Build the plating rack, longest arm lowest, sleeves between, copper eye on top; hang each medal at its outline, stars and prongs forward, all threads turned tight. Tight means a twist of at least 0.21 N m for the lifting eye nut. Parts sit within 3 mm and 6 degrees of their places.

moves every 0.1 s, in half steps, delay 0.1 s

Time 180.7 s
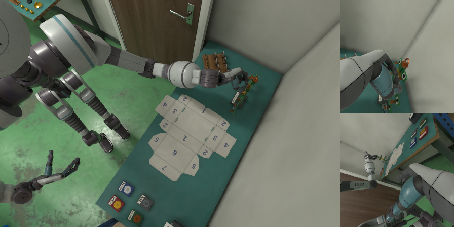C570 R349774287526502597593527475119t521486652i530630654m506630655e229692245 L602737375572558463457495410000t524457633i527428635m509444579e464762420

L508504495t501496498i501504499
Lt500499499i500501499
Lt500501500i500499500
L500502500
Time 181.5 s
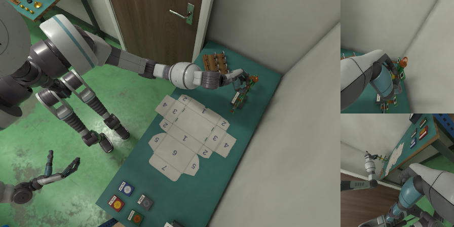C570 R349774287526502597593527475119t521486652i530630654m506630655e229692245 L603738374572558463457495410003t524458633i527426635m509445581e464762419

Lm500500508
Lm500500506
Li499500500m500501505
hold
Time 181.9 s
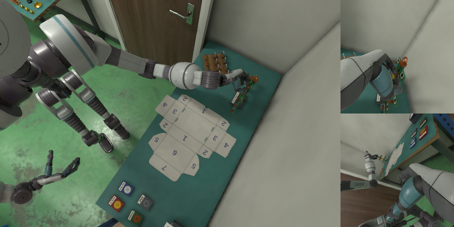C570 R349774287526502597593527475119t521486652i530630654m506630655e229692245 L603738374572558463457495410003t524459633i527425635m509445590e464762419

Lm499500502
hold
Lm500500501
hold
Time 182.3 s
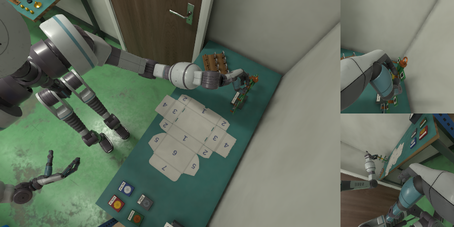C570 R349774287526502597593527475119t521486652i530630654m506630655e229692245 L603738374572558463457495410003t524459633i527425635m508445593e464762419

hold
L490492506
L478486514t500501500i500498500e492500517
L465488527500496500500t500502500e480504522
L455500537500490500500i500498500e468512520
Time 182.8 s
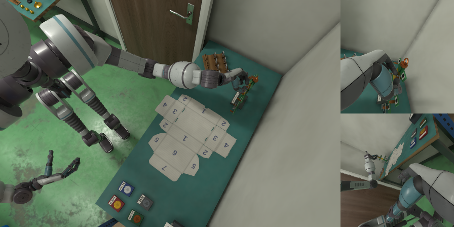C570 R349774287526502597593527475119t521486652i530630654m506630655e229692245 L601737375572558463457495410003t524459633i527425635m509446593e463763421

L444524546501484502500e452524513
L438550552501478502500e440532509
L437562558501474502500e432536507
L434566560502472503500e429532504
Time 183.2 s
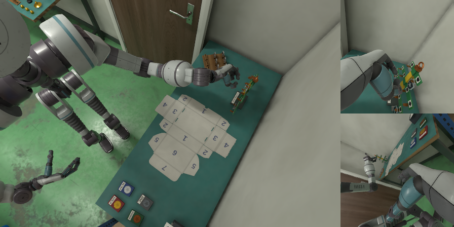C570 R349774287526502597593527475119t521486652i530630654m506630655e229692246 L590741385576559471467496406006t524461633i527423636m509446593e453767424

L433564563502470503500e428530502
L435564562501470502500e429528499
L434566560501472502500e429526499
L434566560502472503500e431522498
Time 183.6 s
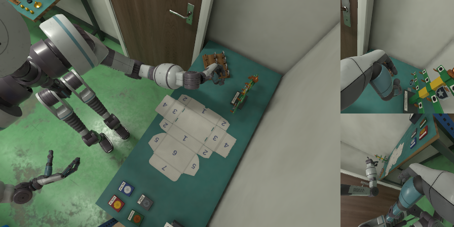C570 R349774287526502597593527475119t521486652i530630654m506630655e229692246 L576754398579560487487496401006t524461633i527423636m509446593e438774425

L435566562502470503500e434520496
L435566562502470503500e435518493
L439562557502474503500e439516493
L448552549501476502500e449512494
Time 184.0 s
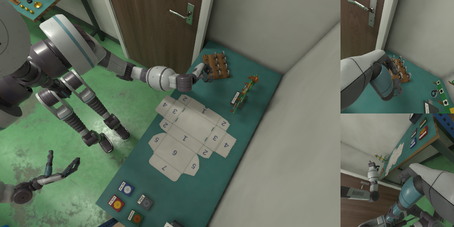C570 R349774287526502597593527475119t521486652i530630654m506630655e229692246 L562768412579561503507497400006t524461633i526423636m509446593e424778425

L461540536501482502500
L476526522501488502500
L489512512
hold
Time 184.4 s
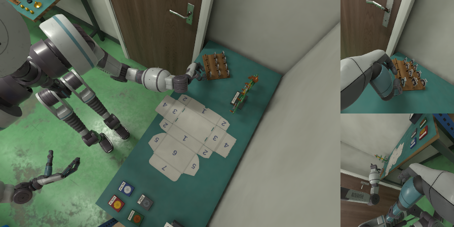C570 R349774287526502597593527475119t521486652i530630654m506630655e229692246 L553776420577562514519497402006t524461633i526423636m509446593e415780424

hold
hold
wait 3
L510504501502500499500
L522510505
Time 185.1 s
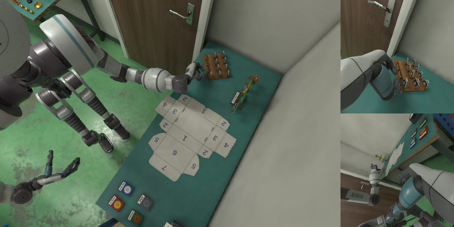C570 R349774287526502597593527475119t521486652i530630654m506630655e229692246 L553777421577562514520498402006t524461633i526423636m509446593e415780424

L534516509503500501500
L540518511503500501500e531494504
L539516509503500501500
L533514508
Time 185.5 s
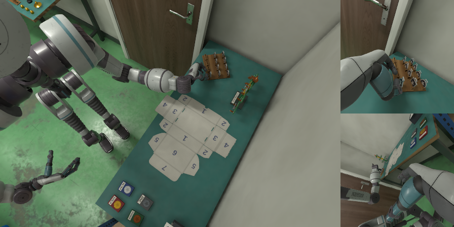C570 R349774287526502597593527475119t521486652i530630654m506630655e229692246 L559780422577562516521499402006t524461633i526423636m509446593e419779424

L524510504
L518506503
hold
L504500500
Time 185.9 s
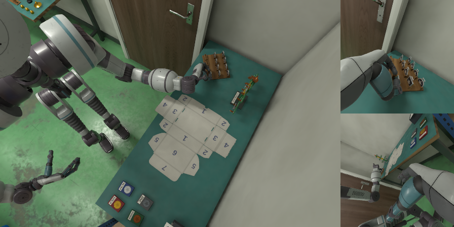C570 R349774287526502597593527475119t521486652i530630654m506630655e229692245 L565782424577562516521500402006t524461633i526423636m509446593e424778423

hold
L500500500t500496500i500504500
Lt500494500i500505500
Li500505500
Li501505500
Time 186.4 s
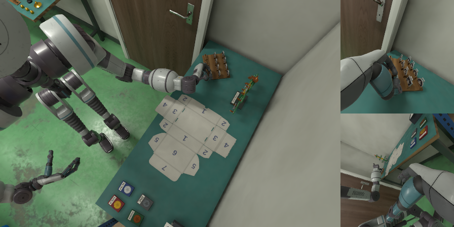C570 R349774287526502597593527475119t521486652i530630654m506630655e229692245 L565782424577562516520500402002t524458633i527426636m509446593e424778423

Lt500501499i500501499
Lt501499498i501503498m500500498
Lt501496497i501504497m500501496
Lt501495498i501505498
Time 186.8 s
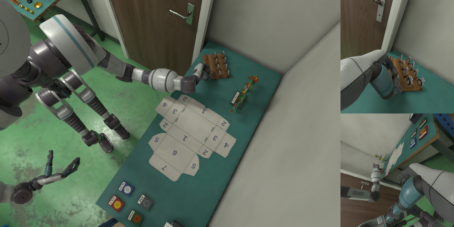C570 R349774287526502597593527475119t521486652i530630654m506630655e229692245 L565782424577562516520500402000t524457633i527428635m509446593e424778423

Lm500500496
Lt501494498m500500496
Li501506497m500500496
Lm500500496
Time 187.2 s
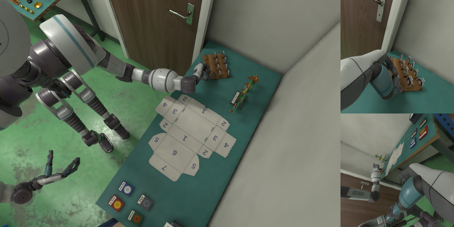C570 R349774287526502597593527475119t521486652i530630654m506630655e229692245 L565782424577562516520500402000t524457633i527428636m509446587e424778423

hold
L500496500m500500496
L500486500
L502472496500502500500m500500497
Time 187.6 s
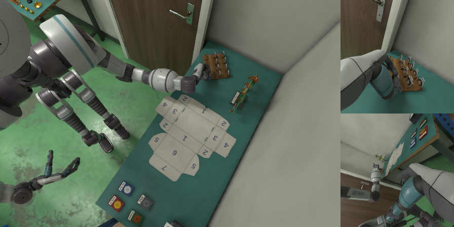C570 R349774287526502597593527475119t521486652i530630654m506630655e229692245 L565782424577562516520500402000t524457633i527428636m509446583e424778423

L506458494500504500500m500499498e514494508
L514460484499510498500e516492514
L527474471499518494500m500498498e512492516
L544486456497530492500e511490521
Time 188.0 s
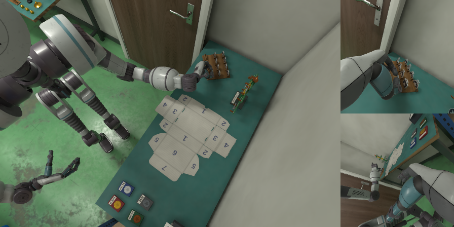C570 R349774287526502597593527475119t521486652i530630654m506630655e229692245 L567774422578561513517500401000t524457633i527428636m509445580e427777424

L560490444496540490500e513486529
L574494437494544490500e524480535
L584498434494546490500e537476533
L590504437496542493500e550474528
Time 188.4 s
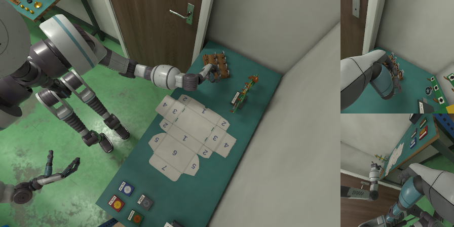C570 R349774287526502597593527475119t521486652i530630654m506630655e229692246 L579772410582557491492497400001t524457633i527428636m509444578e430774429

L593510445498536497500e563472518
L590512456499528498500e566470508
L577514464500522500500
L556510477501516502500
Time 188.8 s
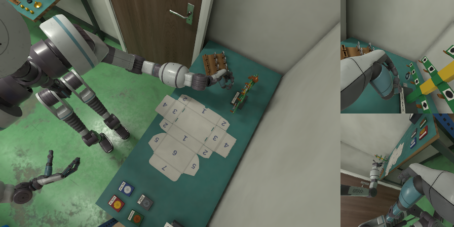C570 R349774287526502597593527475119t521486652i530630654m506630655e229692245 L598774397578554470466496406001t524457633i527428636m509444578e443769433

L535508485501510502500
L519502493
L508502497500502500500
hold
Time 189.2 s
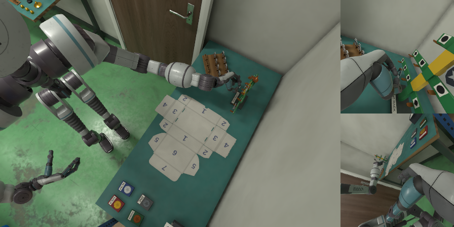C570 R349774287526502597593527475119t521486652i530630654m506630655e229692246 L607776393575555464459496409001t524457633i527428636m509444578e450766432

hold
hold
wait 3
L504500495501500502500
L511500491502498503500
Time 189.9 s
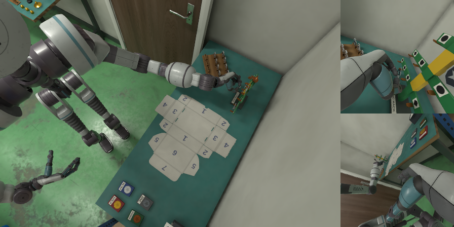C570 R349774287526502597593527475119t521486652i530630654m506630655e229692246 L607776393575555464459496409001t524457633i527428636m509444578e450766432

L516500488503498505500
L516502488e524492492
L517502489
L515502491
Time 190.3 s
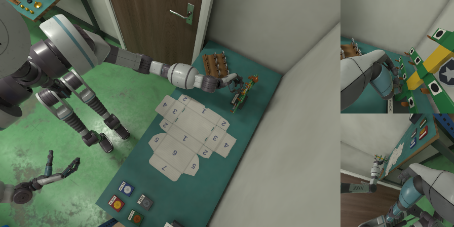C570 R349774287526502597593527475119t521486652i530630654m506630655e229692246 L610776391574558466460497408001t524457633i527428636m509444578e454765430

L511502491
L507506493t500496498i500504498
Lt500499499i500502499
Lt500501500i500499500
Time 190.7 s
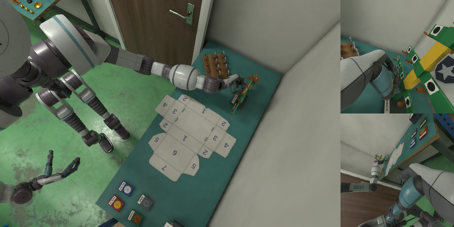C570 R349774287526502597593527475119t521486652i530630654m506630655e229692245 L612777390574558466460497408001t524457633i527428636m509444578e457764428

L500500500
Lt500502500i500498500
hold
hold
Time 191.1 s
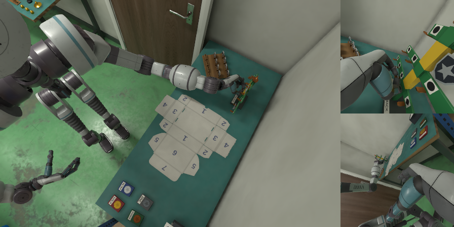C570 R349774287526502597593527475119t521486652i530630654m506630655e229692245 L612777389574558465460497409003t524458633i527426636m509444578e457764428

Li500499500m500501506
Lm500502509
Lm500501510
Lt500499500m500500507
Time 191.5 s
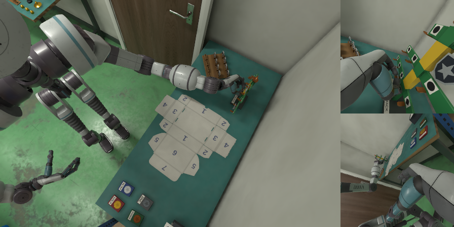C570 R349774287526502597593527475119t521486652i530630654m506630655e229692245 L612777389574558465460497408003t524459633i527425636m509446585e457764428

L498498501m500500505
L490492506m500500504
L479486515t500502500i500498499
L463482535501494502500e471504530
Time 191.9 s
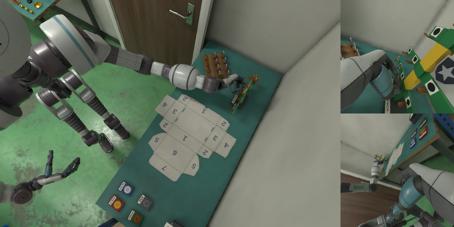C570 R349774287526502597593527475119t521486652i530630654m506630655e229692245 L611776390574558465460497408003t524458633i527425636m509446592e456764428

L448486556501488502500e458506535
L440492575501482502500e446512531
L437502588501478502500e442516524
L439508595501474502500e443516521
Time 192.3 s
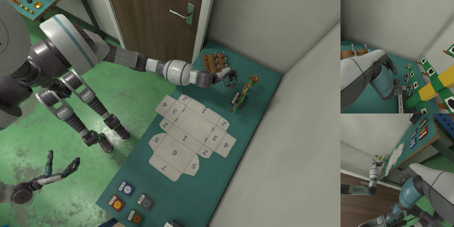C570 R349774287526502597593527475119t521486652i530630654m506630655e229692246 L600773403576559473469497405006t524460633i527423635m509446593e448766435

L439510595501474502500e443514519
L439508595501474502500e446514515
L437508596502472503500e447512514
L437506596501472502500e451510512
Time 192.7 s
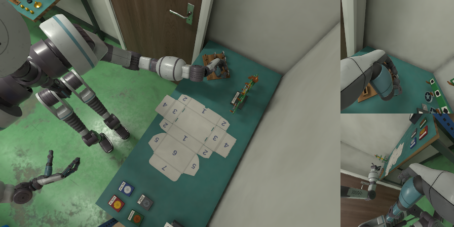C570 R349774287526502597593527475119t521486652i530630654m506630655e229692246 L587775424579559487486497401006t524460633i527423635m509446593e435769439

L437506596501474502500e451508512
L437508596500474504500e452508511
L439508595500472504500e459506509
L444508589501474502500e462504507
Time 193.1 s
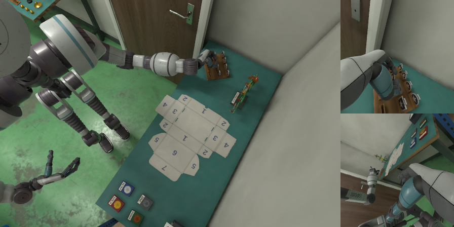C570 R349774287526502597593527475119t521486652i530630654m506630655e229692246 L573776444579561502505497400006t524460633i527423635m509446593e425771442

L450508578501478502500e466504507
L463504558501482502500e477502505
L477504538501488502500
L490502518
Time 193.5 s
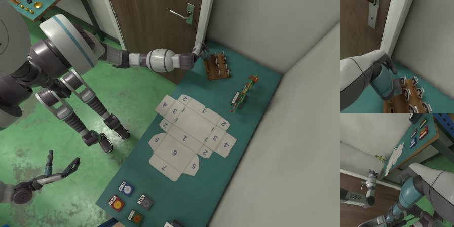C570 R349774287526502597593526475119t521486652i530630654m506630655e229692245 L564777459578562513519497402006t524460633i527423635m509446593e417771444

hold
hold
hold
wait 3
L508504502
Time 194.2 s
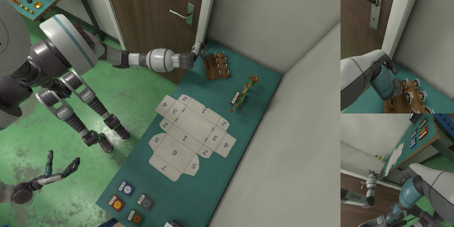C570 R349774287526502597593527475119t521486652i530630654m506630655e229692246 L563777460577562515520498402006t524460633i527423635m509446593e417771444

L521508503503500501500
L534512505
L542516507503500501500
L539514506
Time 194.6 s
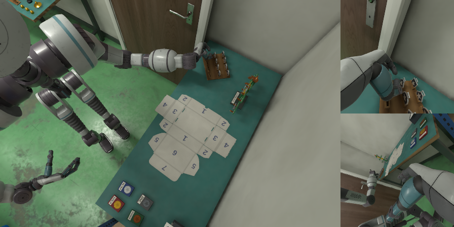C570 R349774287526502597593527475119t521486652i530630654m506630655e229692246 L568779461577562515520499402006t524460633i527423635m509446593e420771443

L533512503502500499500e527494502
L523508502502500499500
L517506504
L510502501
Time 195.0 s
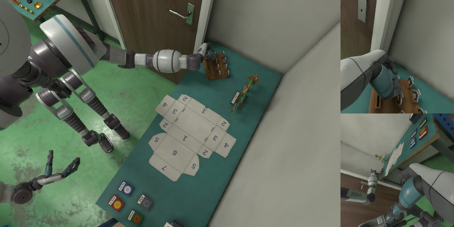C570 R349774287526502597593527475119t521486652i530630654m506630655e229692245 L575781462577562516520500402006t524460633i527423635m509446593e426770443

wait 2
Lt500498500i500501500
Lt500494500i500504500
hold
Li500504500
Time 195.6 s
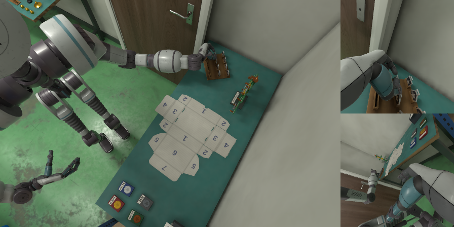C570 R349774287526502597593527475119t521486652i530630654m506630655e229692245 L575782462577562516520500402003t524459633i527424635m509446593e427770442

Lt500502500i500499500
Lt500500499i500502499m500500499
Lt501497498i501504498m500500496
Lt501495498i501506498
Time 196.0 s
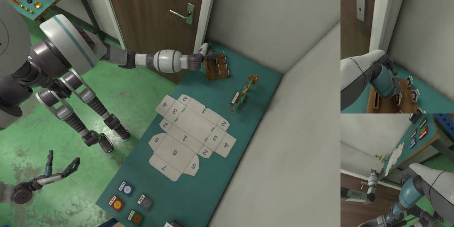C570 R349774287526502597593527475119t521486652i530630654m506630655e229692245 L575782462577562516520500402000t524457633i527426635m509446593e427770442

Li501505498m500500496
Lm500500496
Lm500500496
Li501505498m500500496
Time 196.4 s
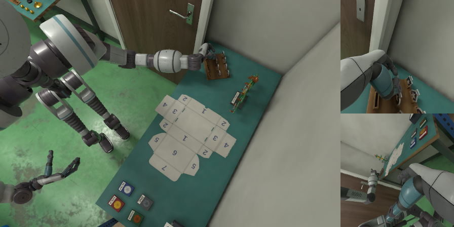C570 R349774287526502597593527475119t521486652i530630654m506630655e229692245 L575782463577562516520500402000t524457633i527427635m509445587e427770442

Lm500500496
L500498500
L500490500t501494498m500500496
L502478499
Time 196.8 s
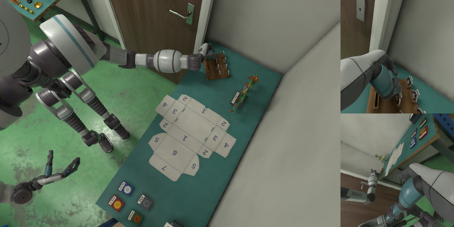C570 R349774287526502597593527475119t521486652i530630654m506630655e229692245 L575781462577562516520500402000t524457633i527427635m509445583e427770442

L504460495500502500500
L507446489497504499500m500499498e514490510
L518442472493512497500e516488511
L533444454490518495500e521488508
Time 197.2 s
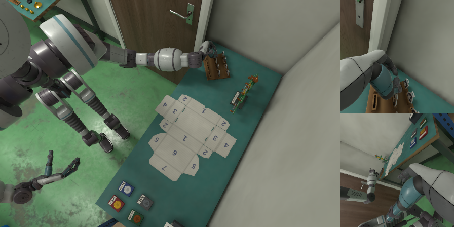C570 R349774287526502597593527475119t521486652i530630654m506630655e229692245 L576774461577562515519500402000t524456633i527427635m509445579e429769443

L540448435489524493500e525490503
L541454423490528495500e526492500
L537472409492528495500e522496493
L533488397496526493500e520500487
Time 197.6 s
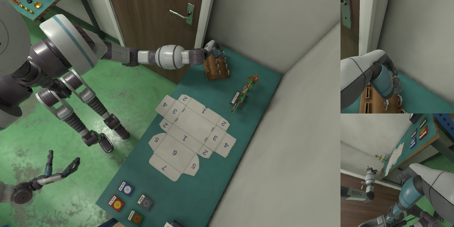C570 R349774287526502597593527475119t521486652i530630654m506630655e229692246 L584763448581559497503492400000t524456633i527427635m509444578e434767444

L526506390499524494500e516504481
L522516387501522497500e516506476
L520522389501520497500e516506473
L517528391502520496500e514508473
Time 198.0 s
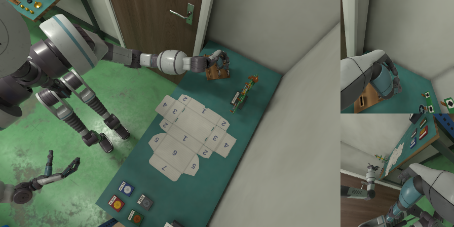C570 R349774287526502597593527475119t521486652i530630654m506630655e229692246 L590763425581556483485491401000t524456633i527427635m509444578e438767440

L516530389503520498500e514508470
L514530390503520498500e516508469
L515528392503518498500e518506468
L514530397502518499500e518506468
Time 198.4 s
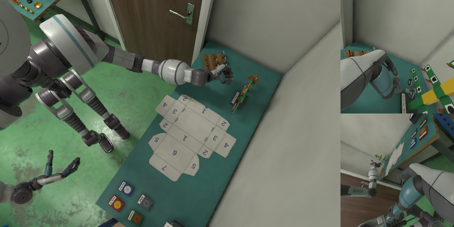C570 R349774287526502597593527475119t521486652i530630654m506630655e229692246 L594769401579556473472494404000t524456633i527427635m509444578e442769434

L513524412502516499500e517504471
L511520430502512499500e513504475
L505512452502510499500e509502485
L503508470e505500492
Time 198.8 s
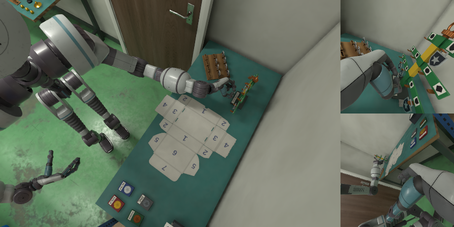C570 R349774287526502597593527475119t521486652i530630654m506630655e229692246 L597774382576556466462496408000t524456633i527427635m509444578e446770427

L502504487
L501500497499502498500
hold
hold
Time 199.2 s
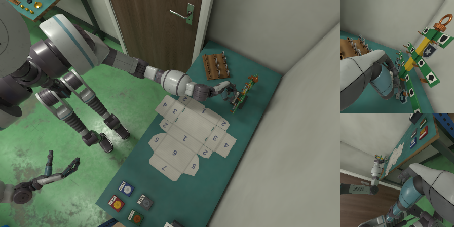C570 R349774287526502597593527475119t521486652i530630654m506630655e229692246 L597775377575555464459497409000t524456633i527427635m509444578e447770426

L500500500
hold
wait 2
L503500498497498507500
L507502496493498511500
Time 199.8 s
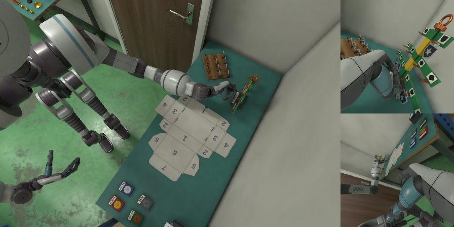C570 R349774287526502597593527475119t521486652i530630654m506630655e229692246 L597775378575555464459497409000t524456633i527427635m509444578e446770426

L514502492489498516500
L516504488488498519500
L519500488488498515500
L515502491489500509500
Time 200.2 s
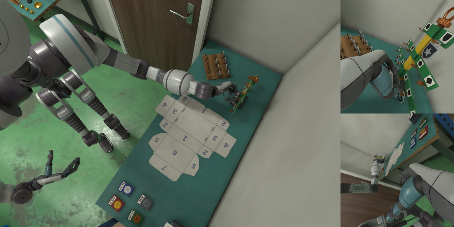C570 R349774287526502597593527475119t521486652i530630654m506630655e229692246 L599776376570560461461486409000t524456633i527427635m509444578e451769422

L512502493494500506500
L510504494498500504500t500496498i500504498
Lt500499499i500501499
L502502499t500501500i500499500
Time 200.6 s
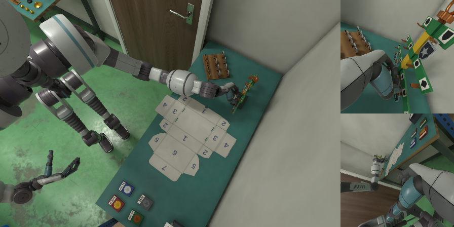C570 R349774287526502597593527475119t521486652i530630654m506630655e229692246 L602777374567561458462479410000t524456633i527427635m509444578e455768419

hold
Lt500501500i500498500
Lt500502500m500501502
Lm500501507
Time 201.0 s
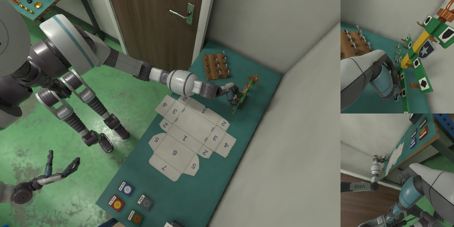C570 R349774287526502597593527475119t521486652i530630654m506630655e229692246 L602777374567561458462479410002t524457633i527426635m509444578e455768419

Lm500502509
Lm500501509
Lm500500507
Lm500499505
